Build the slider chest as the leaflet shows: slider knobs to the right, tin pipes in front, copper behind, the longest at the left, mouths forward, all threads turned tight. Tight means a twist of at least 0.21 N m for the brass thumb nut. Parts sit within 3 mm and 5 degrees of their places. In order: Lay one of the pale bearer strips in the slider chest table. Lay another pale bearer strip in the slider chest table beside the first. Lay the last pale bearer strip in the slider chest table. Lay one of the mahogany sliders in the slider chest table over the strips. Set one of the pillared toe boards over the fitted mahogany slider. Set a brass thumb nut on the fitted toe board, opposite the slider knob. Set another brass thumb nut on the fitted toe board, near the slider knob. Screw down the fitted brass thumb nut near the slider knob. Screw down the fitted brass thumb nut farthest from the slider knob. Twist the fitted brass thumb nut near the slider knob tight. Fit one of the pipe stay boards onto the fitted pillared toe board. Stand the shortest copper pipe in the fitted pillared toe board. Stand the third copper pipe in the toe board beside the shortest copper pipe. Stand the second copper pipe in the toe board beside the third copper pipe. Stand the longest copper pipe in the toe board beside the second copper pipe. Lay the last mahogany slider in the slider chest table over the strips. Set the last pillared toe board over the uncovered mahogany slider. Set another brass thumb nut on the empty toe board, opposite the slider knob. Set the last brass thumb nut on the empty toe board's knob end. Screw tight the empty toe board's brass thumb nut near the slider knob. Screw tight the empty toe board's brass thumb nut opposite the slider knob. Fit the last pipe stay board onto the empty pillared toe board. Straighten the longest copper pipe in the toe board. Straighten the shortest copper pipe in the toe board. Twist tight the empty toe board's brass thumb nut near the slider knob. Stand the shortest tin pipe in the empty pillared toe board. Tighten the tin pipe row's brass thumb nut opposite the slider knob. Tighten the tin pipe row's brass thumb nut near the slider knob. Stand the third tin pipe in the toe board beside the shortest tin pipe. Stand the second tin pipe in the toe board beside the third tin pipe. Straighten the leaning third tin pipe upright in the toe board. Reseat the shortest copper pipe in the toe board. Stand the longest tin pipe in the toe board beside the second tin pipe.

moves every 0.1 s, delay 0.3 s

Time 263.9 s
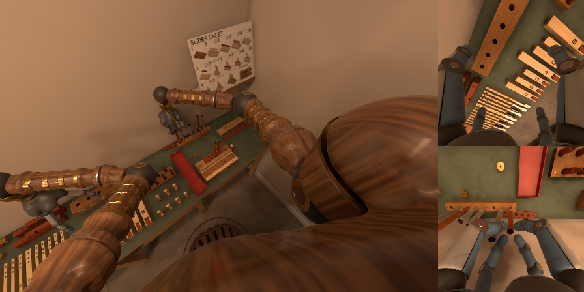C557 R423687401496600506401495513025t500477679i522500679m500522679r477500679e525605363 L320685283500600500591500541195t500610679i610500679m500390679r390500679e421635296 E475556

hold
hold
hold
R502499500
hold
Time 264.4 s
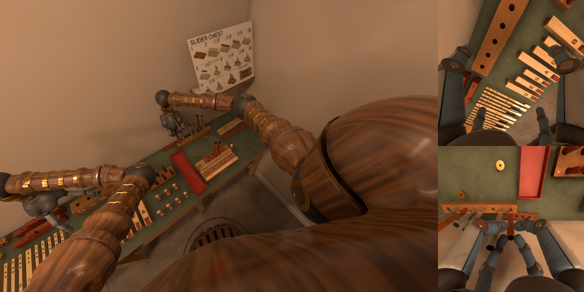C557 R424692401495600507401494513025t500477679i522500679m500522679r477500679e525607362 L320685283500600500591500541195t500610679i610500679m500390679r390500679e421635296 E475556

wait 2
Rt500504500i497500500m500497500r503500500
Rt500505500i496500500m500496500r504500500
Rt500505500i495500500m500495500r505500500
Rt500505500i495500500m500495500r505500500
Rt500505500i495500500m500495500r505500500
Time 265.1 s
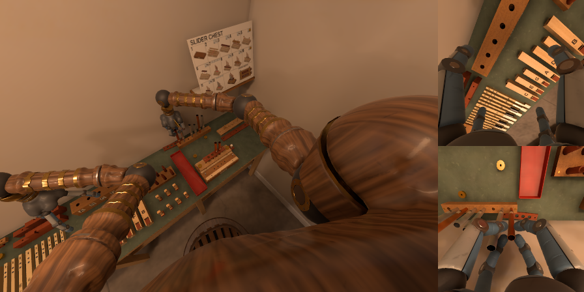C557 R424692401495600507401494513025t500478679i522500679m500522679r477500679e525607362 L320685283500600500591500541195t500610679i610500679m500390679r390500679e421635296 E475556

Rt500505500i495500500m500495500r505500500
Rt500502499i498500499m500497499r502500499
Rt500504497i493500496m500492496r506500496
Rt500507495i489500493m500488492r511500493
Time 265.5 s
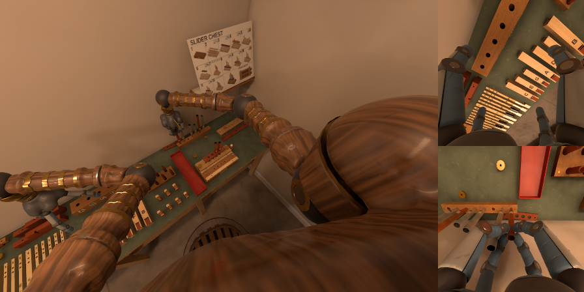C557 R424692401495600507401494513014t500484679i517500679m500518679r483500679e525607362 L320685283500600500591500541195t500610679i610500679m500390679r390500679e421635296 E475556

Rt500509495i488500493m500487492r512500493
R501495499
R502483498
R503471495
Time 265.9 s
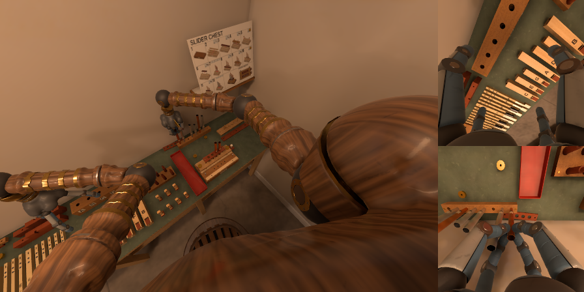C557 R424692401495600507401494513012t500484679i516500679m500516679r484500679e525607362 L320685283500600500591500541195t500610679i610500679m500390679r390500679e421635296 E475556

R507464488
R513465481e516488507
R525470477
R535477476
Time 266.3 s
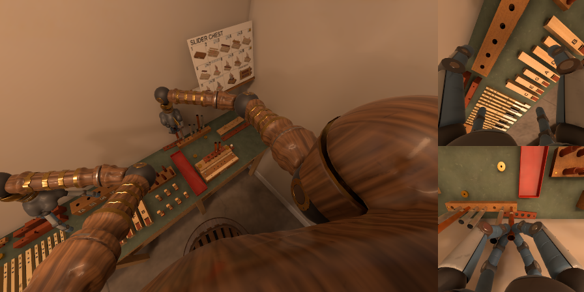C557 R424687401495600507401494513012t500485679i515500678m500516679r484500678e527605363 L320685283500600500591500541195t500610679i610500679m500390679r390500679e421635296 E475556

R543482476
R547485477e545503499
R548486478e545500498
R548486478e544500496
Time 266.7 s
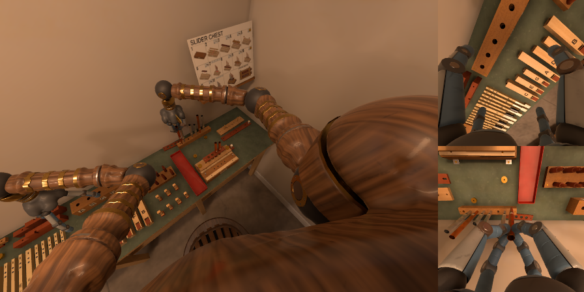C557 R434672392495600508401494513012t500485679i515500678m500516679r484499678e540602366 L320685283500600500591500541195t500610679i610500679m500390679r390500679e421635296 E475556

R548486477e544501493
R548488476e544501491
R548492476e544501489
R548497475
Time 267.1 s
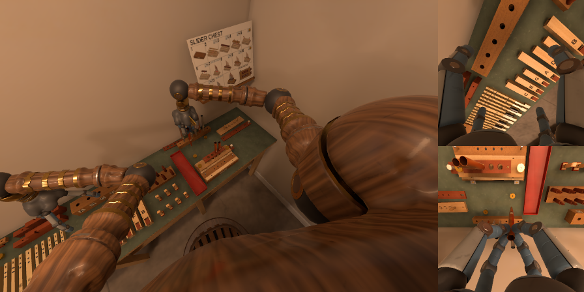C557 R451667383494600508401493513012t500485679i515500678m500516679r484499678e561603364 L320685283500600500591500541195t500610679i610500679m500390679r390500679e420635296 E475556

R548501475
R542504477
R524503486
Ri490500494r511502494
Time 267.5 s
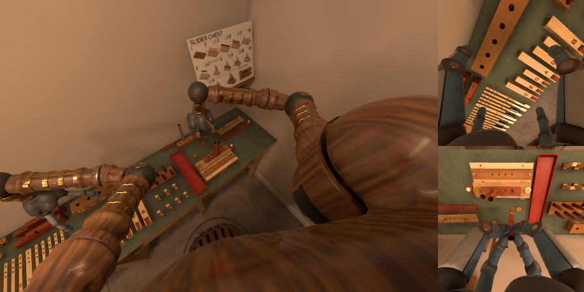C557 R474662372494600508401493513012t500485679i515500678m500516679r484499678e582604359 L320685283500600500591500541195t500610679i610500679m500390679r390500679e420635296 E475556

hold
hold
hold
hold
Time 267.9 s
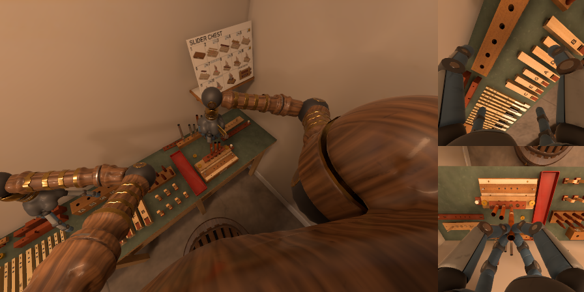C557 R485663366494600508401493513012t500485679i515500678m500516679r484499678e592606353 L319684283500600500591500541195t500610679i610500679m500390679r390500679e420635297 E475556

R501499498
hold
hold
R499507498500500499500
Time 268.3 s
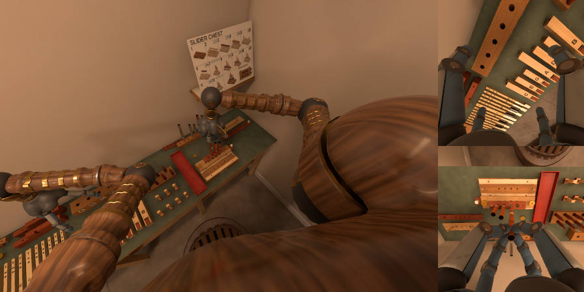C557 R485663366495600507401494513012t500485679i516500678m500516679r484500678e592606353 L320685283500600500591500541195t500610679i610500679m500390679r390500679e420635296 E475556

R499514498499500498500
R499519498
R500521499e498507497
R501522499e499507497
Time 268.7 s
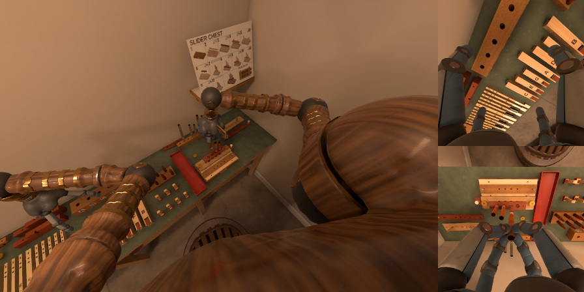C557 R485665366496600507401495513012t500485679i516500678m500516679r484500678e591606353 L320685283500600500591500541195t500610679i610500679m500390679r390500679e420635296 E475556

R501520499
R500516498
R500510499
R500506498
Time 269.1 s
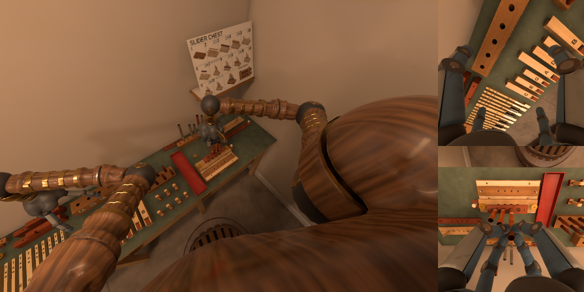C557 R485673366497600506401496513012t500485679i516500678m500516679r484500678e591610352 L320685283500600500591500541195t500610679i610500679m500390679r390500679e420635296 E475556

R500502499
R500500499
R500500499
hold
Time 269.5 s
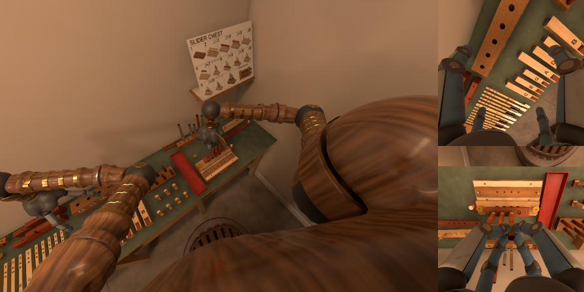C557 R485680365497600506401496513012t500485679i516500678m500516679r484500678e591612351 L320685283500600500591500541195t500610679i610500679m500390679r390500679e420635296 E475556

R500500499
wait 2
Rt500504498i495501498m499494497r505501498
Rt500499500i499500500m500499500r501500500
Ri501500500m500501500r499500500
Rt500498500i502500500m500501500r498500500
Rt500498499i502500499m500502499r498500499
Rt500497500i503500500m500503500r497500500
Rt500495500i505500500m500505500r495500500
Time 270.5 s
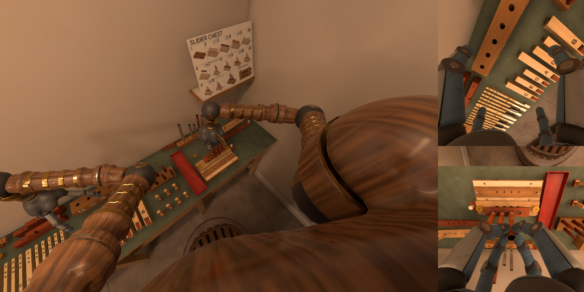C557 R485680366497600506401496513015t500484679i517500679m500518679r483500679e591612351 L320685283500600500591500541195t500610679i610500679m500390679r390500679e420635297 E475556

Rm500504500r496500500
Rt500497500m500502500
hold
hold
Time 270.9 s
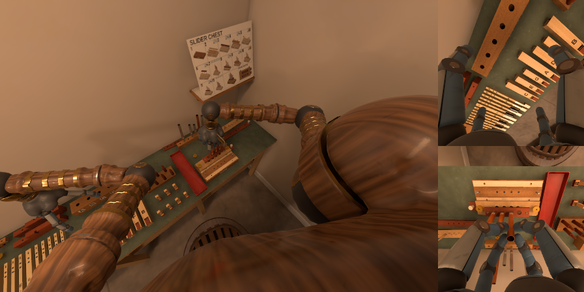C557 R485680365497600506401496513020t500480679i520500678m500521679r480500679e591612350 L320685283500600500591500541195t500610679i610500679m500390679r390500679e420635296 E475556

hold
hold
hold
R499499499
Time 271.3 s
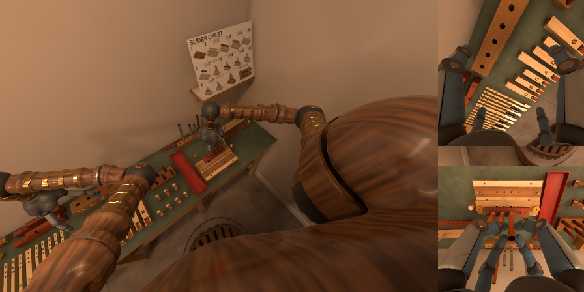C557 R485680365497600506401496513025t500478679i523500679m500523679r477500678e591612350 L320685283500600500591500541195t500610679i610500679m500390679r390500679e420635297 E475556

hold
hold
hold
hold
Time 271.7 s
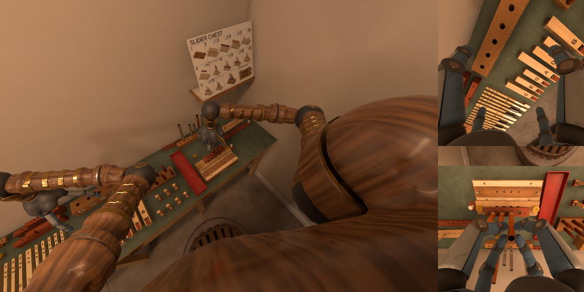C557 R485680366497600506401496513026t500477679i523500679m500523679r477500678e591612351 L320685283500600500591500541195t500610679i610500679m500390679r390500679e420635297 E475556

hold
hold
hold
R500490499
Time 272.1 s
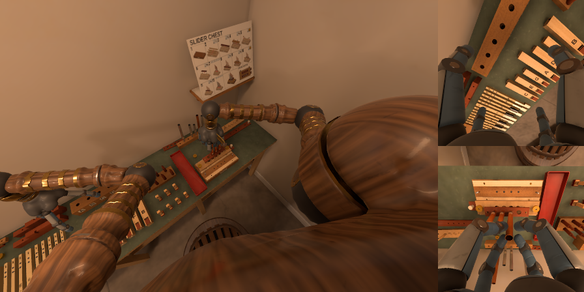C557 R485680366497600506401496513026t500477679i523500679m500523679r477500678e591612351 L320685283500600500591500541195t500610679i610500679m500390679r390500679e420635296 E475556

R500480499
R500474499
R500474498
R500483498
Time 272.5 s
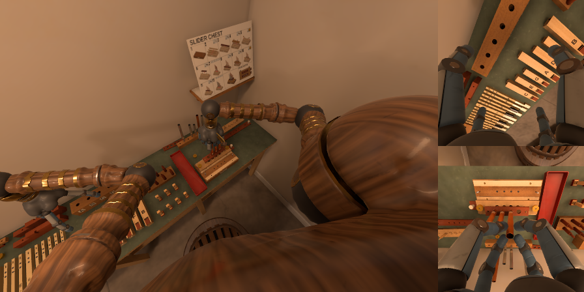C557 R485677366496600506401496513026t500477679i523500679m500523679r477500678e591612351 L320685283500600500591500541195t500610679i610500679m500390679r390500679e420635296 E475556

R500494499
hold
hold
Rt500497500i502500501m500502500r498500501
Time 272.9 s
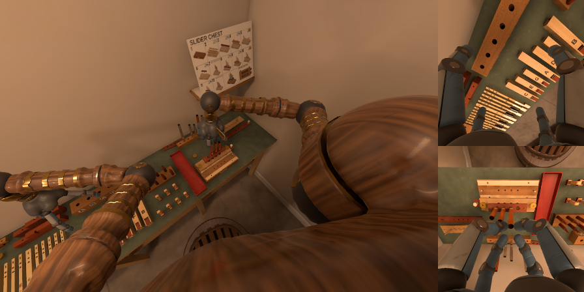C557 R485669366497600506401496513026t500477679i523500679m500523679r477500678e591608353 L320685283500600500591500541195t500610679i610500679m500390679r390500679e420635297 E475556

hold
Rt500497500m500502500
Rt500497500i501500500m500502500r499500500
Rt500497500m500502500
Rt500497500m500502500
Rt500497500m500502500
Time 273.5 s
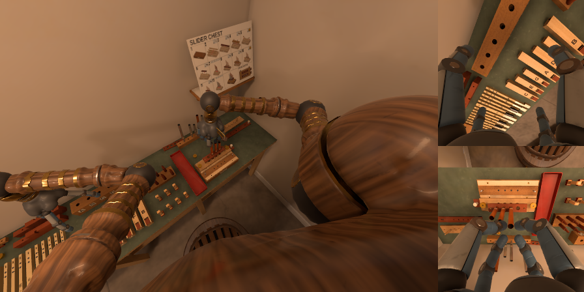C557 R485669366497600506401496513032t500473679i524500679m500525679r476500679e591608353 L320685283500600500591500541195t500610679i610500679m500390679r390500679e420635297 E475556

Rt500497500m500502500
Rt500497500m500502500
Rt500497500m500502500
Rt500497500m500502500
Rt500497500m500502500
R499499500501501500500t500484500m500508499
R494496507505507501500t500483500m500508499
R489494514509513503500t500482500m500508499e490500504
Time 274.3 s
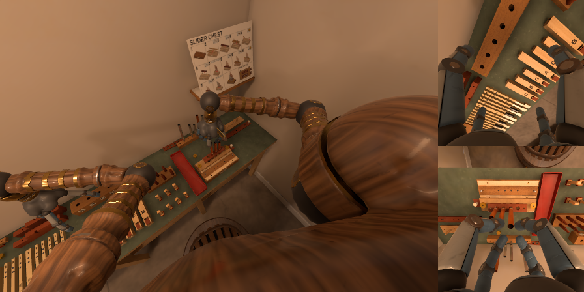C557 R485669366497600506401496513041t500467679i525500679m500529679r475500679e591608353 L320685283500600500591500541195t500610679i610500679m500390679r390500679e420635296 E475556

R488496517511515504500t500485500m500510500e490502503
R489500518511515504500t500490500m500512501e491504502
R490504518511515505500m500512501e491509499
R491505519511514505500m500513501
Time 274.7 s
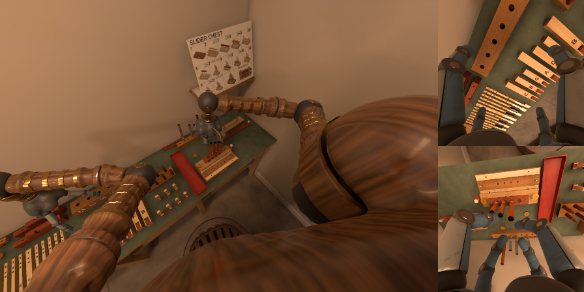C557 R482668370496599515404492526069t500448679i525500679m500537678r475500679e589608354 L320685283500600500591500541195t500610679i610500679m500390679r390500679e420635296 E475556

R491505518511514506500m500513501
R490505519512514507500m500510500
R489506519512514508500
R489506519511514508500m500503500
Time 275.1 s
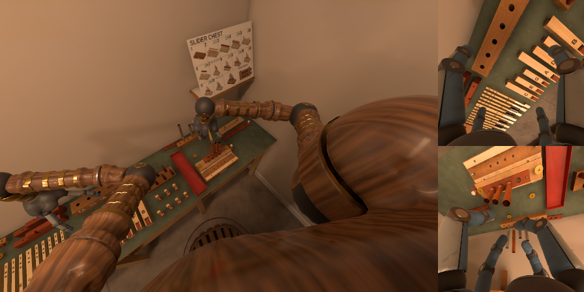C557 R478669379494595530411482542089t500440679i525500679m500549679r475500679e585612354 L320685283500600500591500541195t500610679i610500679m500390679r390500679e420635296 E475556

R489506520511514508500
R489506521511513509500e490515495
R488506520511512510500e491516494
R489506521511512511500e490518492
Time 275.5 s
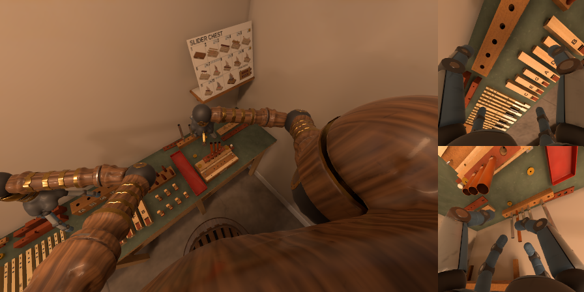C557 R473672390493587548427463557099t500440679i525500679m500559679r475500679e582619351 L320685283500600500591500541195t500610679i610500679m500390679r390500679e420635296 E475556

R489506520511512511500e490519490
R490506519511512511500e490519489
R490506517511511512500e490519488
R490506517511510513500e491520488
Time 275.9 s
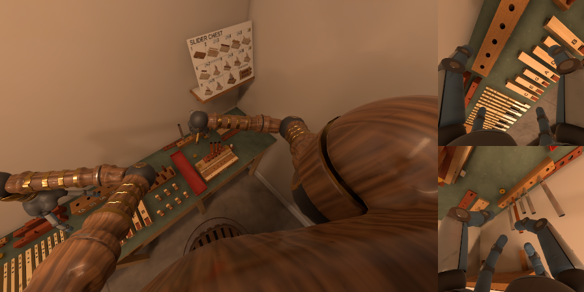C557 R468675400491578563446444562099t500440679i525500679m500559679r475500679e578626348 L320685283500600500591500541195t500610679i610500679m500390679r390500679e420635296 E475556

R491505516512509513500e492520487
R493505514512509513500e492520485
R495505511512508513500e493519484
R496505510511507513500
